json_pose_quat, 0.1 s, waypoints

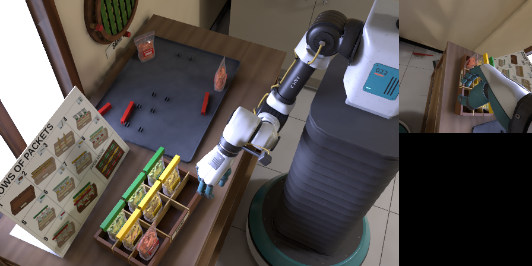R 431 -310 983, -3 2 -100, 93 -37 -3, 30, tips 15 24 124, 24 69 125, 6 69 125, -10 40 66, -22 39 59. Base. Camera 956 -101 2044, -52 -26 -82, -45 89 0
{"arm": {"position": [0.431, -0.310, 0.983], "rotation": [0.014, -0.828, -0.561, 0.007], "gripper": 0.030, "thumb": [0.015, 0.024, 0.124], "index": [0.024, 0.069, 0.125], "middle": [0.006, 0.069, 0.125], "ring": [-0.010, 0.040, 0.066], "little": [-0.022, 0.039, 0.059]}, "base": [0.000, 0.000, 0.000]}

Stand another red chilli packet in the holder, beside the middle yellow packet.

{"arm": {"position": [0.417, -0.302, 0.983], "rotation": [0.019, -0.811, -0.584, 0.009], "thumb": [0.016, 0.025, 0.124], "index": [0.023, 0.070, 0.125], "middle": [0.005, 0.069, 0.124], "ring": [-0.010, 0.040, 0.067], "little": [-0.021, 0.039, 0.060]}, "base": [0.000, 0.000, 0.002]}
